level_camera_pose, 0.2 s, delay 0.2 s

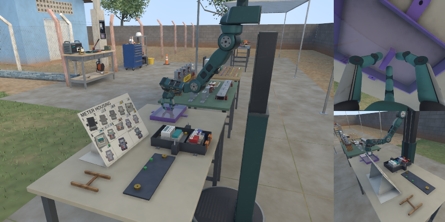R 15 590 1702, 3 100 9, -33 10 -94, 36, tips 0 -27 153, 23 13 152, -23 13 152. Base. Camera 646, 0 34 94, 100 0 0
R504647676503600509467510406036t500500500i500500500m500500500 B500500500

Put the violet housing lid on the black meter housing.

R504648676503600509467510406034t500503500i498499500m502498500
